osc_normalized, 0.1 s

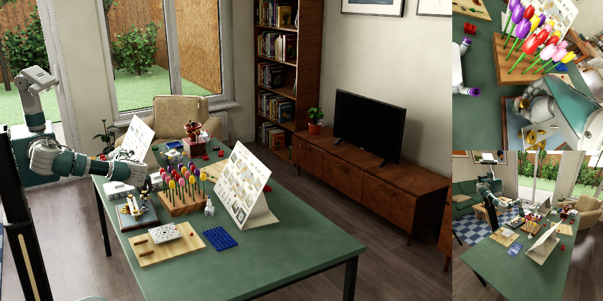R 463 85 844, -1 2 -100, 77 -63 -2, 17, tips 12 30 124, 23 62 125, 6 61 125, -9 40 62, -21 40 56. Base. Camera 90 -1713 1787, 39 84 -38, 90 -43 -4

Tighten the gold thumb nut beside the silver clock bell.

[-0.004, -0.002, 0.000, 0.012, 0.002, 0.323, 0.60, 0.005, -0.007, 0.001, 0.000, 0.008, 0.000, -0.003, 0.011, -0.004, 0.000, 0.000, 0.000, 0.000, 0.000, 0.000, 0.000, 0.000, 0.000]
